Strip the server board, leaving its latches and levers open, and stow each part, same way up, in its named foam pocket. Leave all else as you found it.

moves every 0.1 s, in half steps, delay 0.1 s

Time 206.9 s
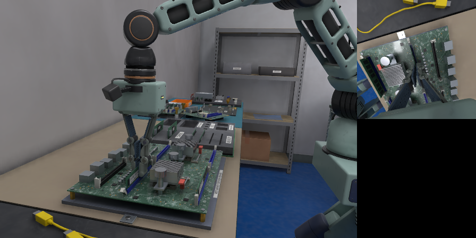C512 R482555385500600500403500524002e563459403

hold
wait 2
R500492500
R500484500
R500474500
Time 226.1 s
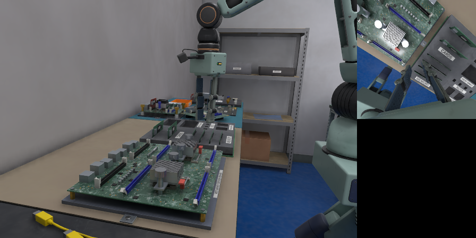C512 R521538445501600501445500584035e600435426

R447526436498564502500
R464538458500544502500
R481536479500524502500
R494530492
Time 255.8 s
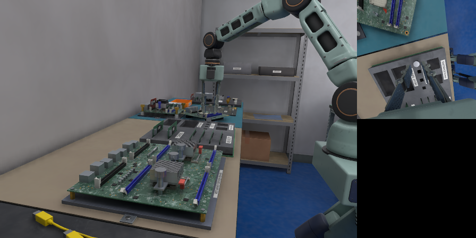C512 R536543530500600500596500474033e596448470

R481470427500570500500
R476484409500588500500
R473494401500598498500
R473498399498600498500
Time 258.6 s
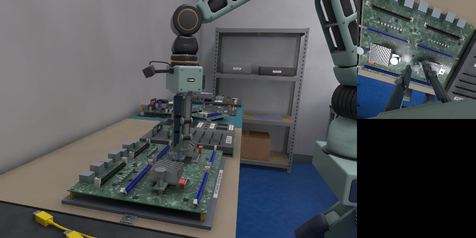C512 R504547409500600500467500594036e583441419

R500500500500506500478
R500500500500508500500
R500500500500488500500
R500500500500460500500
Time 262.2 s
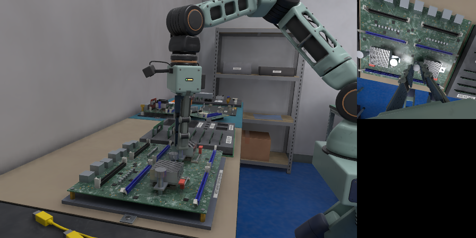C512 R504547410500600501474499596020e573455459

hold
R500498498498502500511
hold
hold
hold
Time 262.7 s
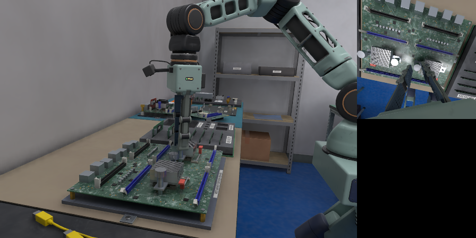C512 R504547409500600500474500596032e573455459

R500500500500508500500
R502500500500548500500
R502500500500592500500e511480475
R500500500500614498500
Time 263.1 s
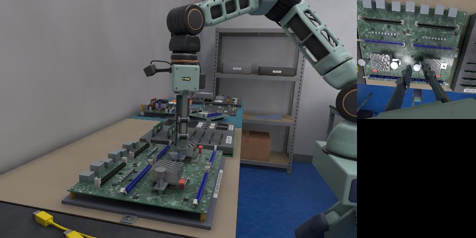C512 R504547409500600500498500600031e574454457

R498502500500616498500
R500500500500614500500
R500498500502616500500
R500500502502616500500
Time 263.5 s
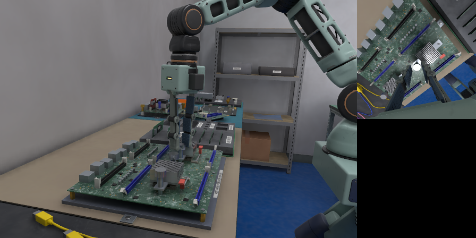C512 R504547409500600500576500565031e576449450

R500500500500616500500
R500500500500616500500
R500500500500616500500
R500500500500616498500
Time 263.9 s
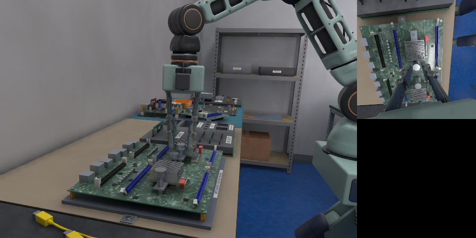C512 R504547409500600500596500472031e579444440

R500500502500616498500e505494480
R500500500500614500500
R500500500502616500500
R500500500502616500500
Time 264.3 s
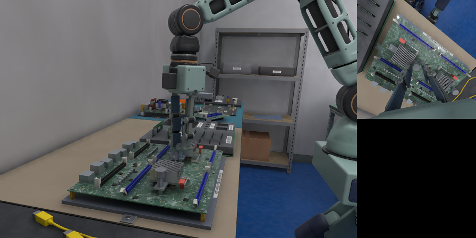C512 R504547409500600500540500408031e580443434

R500500500500614500500
R500500500500614500500
R500500500500618500500
R500500500500618500500
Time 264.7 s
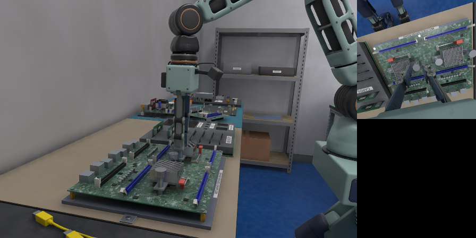C512 R504547409500600500455500411031e581442429

R500500502500614500500
R500500500500614500500e501500488
R500500500500616500500
R500500502500616500500
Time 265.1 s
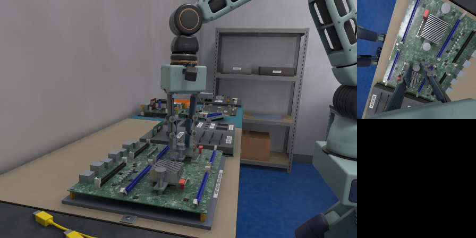C512 R504547409500600500406500467031e582442426

R500500500500616500500
R500500500500616500500
R500500500500618500500
R500500500500616500500
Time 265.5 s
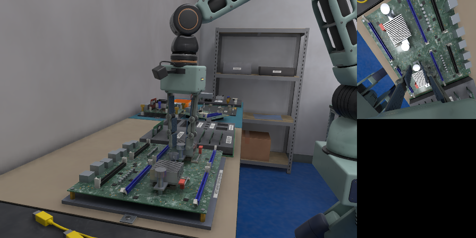C512 R504547409500600500415500552031e583441423

R500500500500608500482
R500500500502580500500
R500500500502540500500
R500500500500472500500
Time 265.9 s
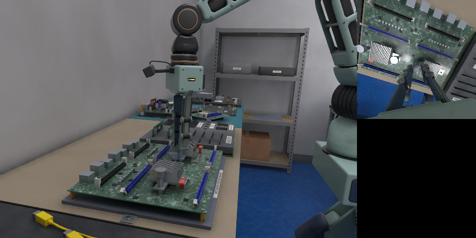C512 R504547409500600500467500594021e583441419

R500500500500412500500
R500500500500384500500
R500500500500380500491e495500526
R500500500500382500500
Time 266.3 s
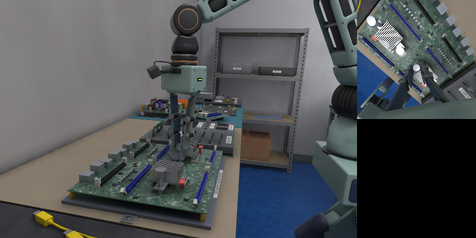C512 R504547409500600500417500555020e583441421

R500500500500382500500
R500500500500380500500
R500500500500380500500
R500500500500382498500
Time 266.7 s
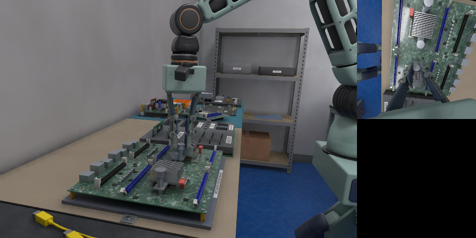C512 R504547409500600500409500459020e582441426

R500500500500384498500
R500500500500380500500
R500500500500380500500
R500500498500380500500
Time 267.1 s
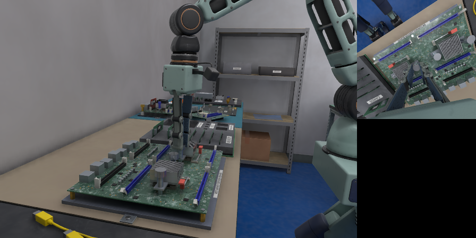C512 R504547409500600500464500407020e582442429

R500498498500382500500
R500498498500382500500
R500498498500382500500e493508530
R500498498500382500500
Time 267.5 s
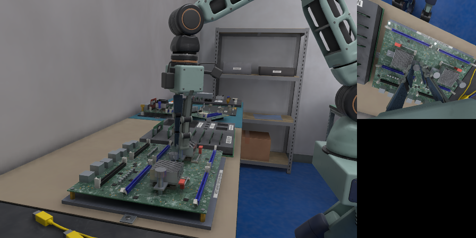C512 R504547409500600500550500413020e581443434

R500496498500380500500
R500496498500380500500
R500496498500380500500
R500494498498384500500
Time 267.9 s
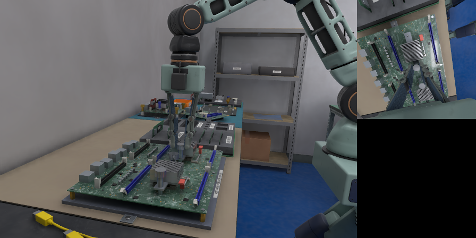C512 R504547409500600501600500496020e579445442

R500494498498382500500
R500494498498382500500
R500492498498382500500e490520541
R500492498498380500500e488522545
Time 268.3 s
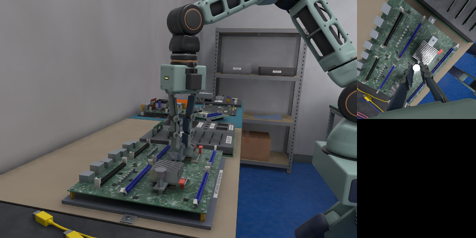C512 R504547410500600501565499576020e577449449

R500492498498382500500e488524543
R500490498498380502500e486526541
R500490498498390500500
R500490498498432500500
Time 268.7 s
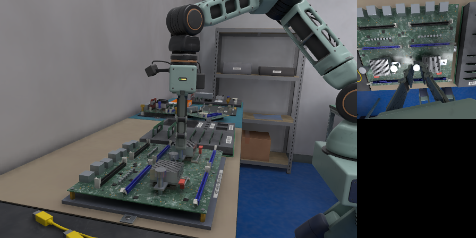C512 R504547410500600501494499600020e574453456

hold
hold
hold
R500494498498500500511
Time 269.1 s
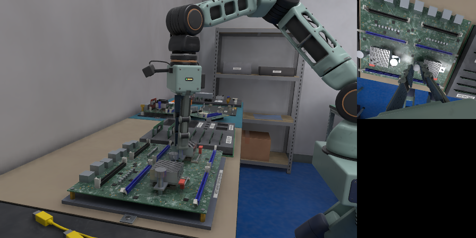C512 R504547410500600501473499596020e573455459

R500496498498508500500
R502502500498550500500
R502506500500594500500
R502502500500612498500
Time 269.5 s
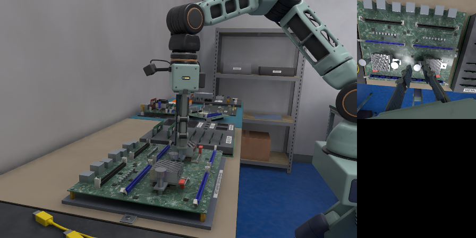C512 R504547409500600500509500600032e574452455

R500500500500616498500
R500500502500616500500
R500500500500618500500
R500500502500616500500
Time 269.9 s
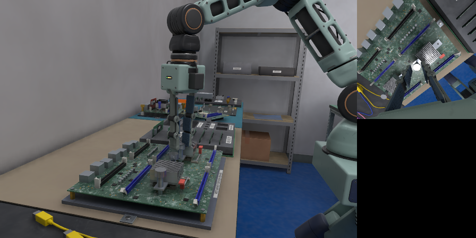C512 R504547409500600500576500565032e577448449

R500500502502614498500e507488472
R500500500502616498500
R500500500500616500500
R500500500500616500500
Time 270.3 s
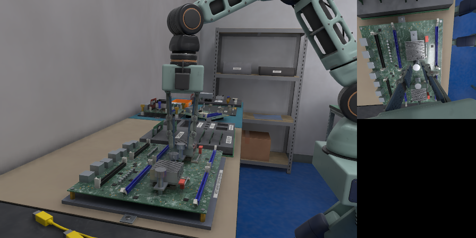C512 R504547409500600500596500473032e579444440

R500500502500616500500
R498500500500616500500
R500500500500616500500
R500500500500614498500
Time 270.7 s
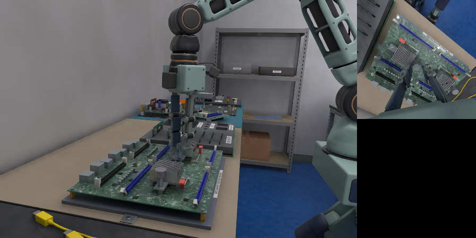C512 R504547409500600500550500414031e580443435

R502500500500618498500
R500500500502616500500e503498484
R500500500502616500500
R500500502500616500500
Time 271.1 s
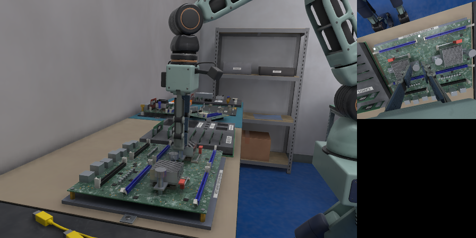C512 R504547409500600500456500410032e581442430

R500500500500616500500
R500500500500616500500
R500500500500618500500
R500500500500616500500
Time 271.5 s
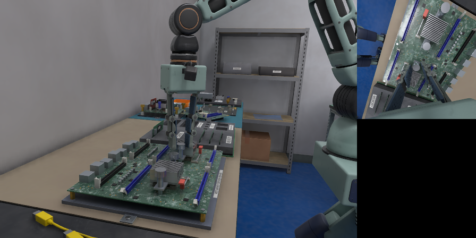C512 R504547409500600500402500478031e582442425

R500500500500614500500
R500500500500614500500
R500500500500616500500
R500500500502618500500
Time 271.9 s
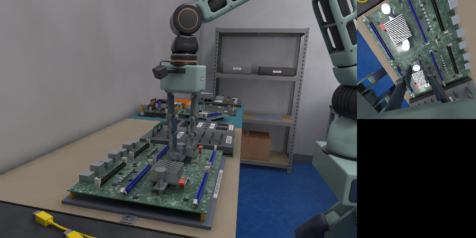C512 R504547409500600500414500551031e583441422

R500500500502610500482
R500500500500580500500e502498496
R500500500500538500500
R500500500500472500500
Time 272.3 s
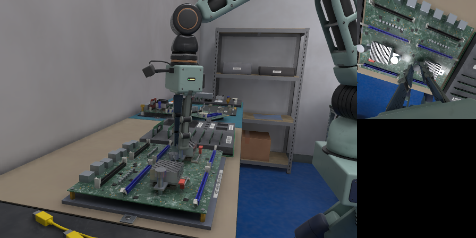C512 R504547409500600500467500595021e583441419

R500500500500412500500
R500498500500386500500
R500498500500380500500
R500498500500382500500
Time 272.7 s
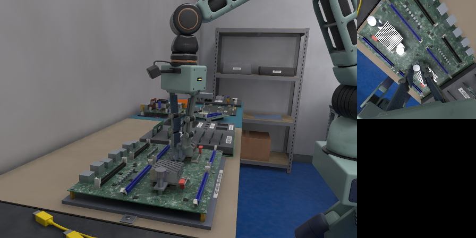C512 R504547409500600500411500546020e583441422

R500498500500380500500
R500498500500382500500
R500498500500382500500
R500498500498384500500
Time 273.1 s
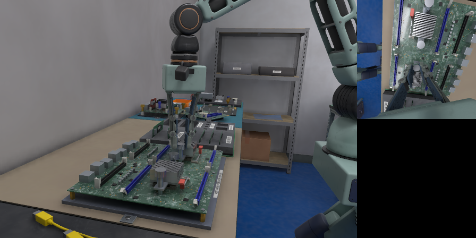C512 R504547409500600500409500459020e582441426

R500498500498382500500
R498498500500382500500
R498498500500382500500e495504526
R498498500500382500500
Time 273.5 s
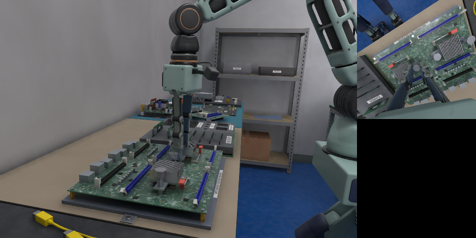C512 R504547409500600500474500403020e581442430

R498498500500382500500
R498498498498382500500
R498498498498382500500
R498496498498382500500
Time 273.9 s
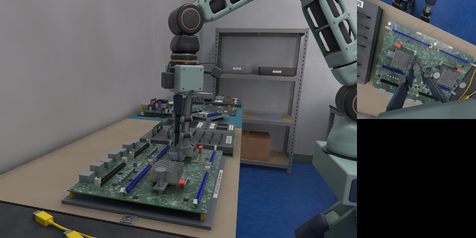C512 R504547409500600501550500413020e580443434

R500496498498380500500
R500496498498380500500
R500494498498380500500e492512536
R500494498498380500500
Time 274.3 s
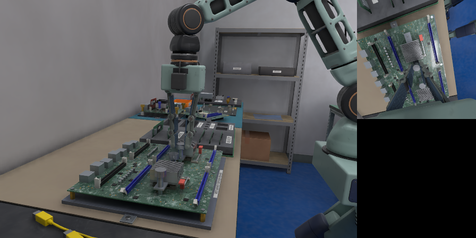C512 R504547410500600501599500485020e579444439

R500494498498382500500
R500492496498382500500
R500492496498382500500
R500492496498380500500
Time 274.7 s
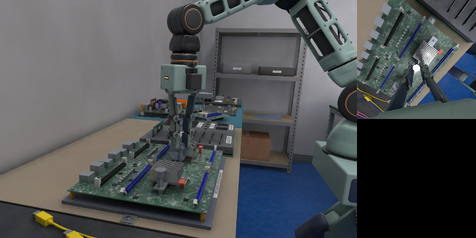C512 R504547410500600501565499576020e577448449

R500490496498382500500
R502490496498380500500e486528545
R502490496498388500500
R502490498498430500500
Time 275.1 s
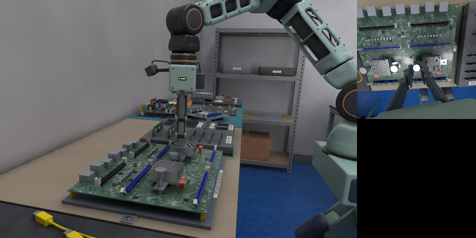C512 R504547410500600501493499600020e574452455

hold
hold
hold
R502494498498500500510
R502496498498508500500
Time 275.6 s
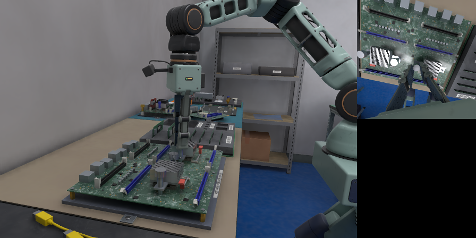C512 R504547410500600501474500596020e573455458

R502500498500548500500
R500506502502592500500
R500502500500612498500
R500500500500618498500
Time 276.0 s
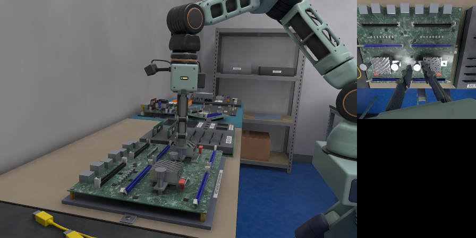C512 R504547409500600500508500600031e575452455

R500500502500618500500
R500500502500614500500
R502500502500616500500
R500500500502618498500e507488472
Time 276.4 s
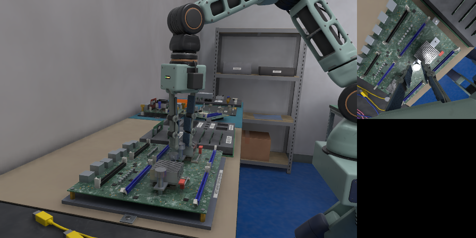C512 R504547409500600500588500548031e578446444

R500500498502616498500
R498500500500614500500
R500500500500614500500
R502500502500616500500
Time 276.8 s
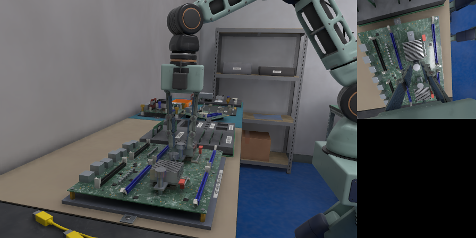C512 R504547409500600500593500462031e580444438

R500500500500616500500
R500500500500616500500
R500500500502618498500
R500500500500616498500
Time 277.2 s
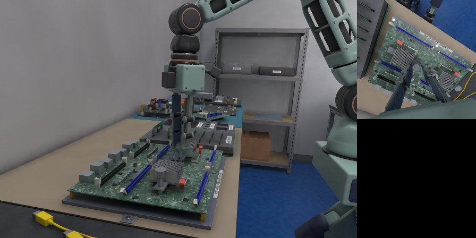C512 R504547409500600500530500404031e581443432

R500500500500614500500
R500500502500616500500e505498486
R500500500500618500500
R500500500500618500500
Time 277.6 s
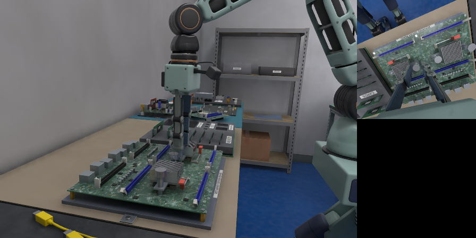C512 R504547409500600500456500410031e582442429

R500498500502616500500
R500500500502616500500
R500500500500618500500
R500500500500616500500
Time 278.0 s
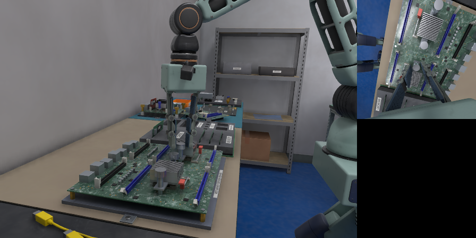C512 R504547409500600500403500477031e582442425

R500500502500614500500
R500500500500616500500
R500500500500616500500
R500500500500610500483e502498490
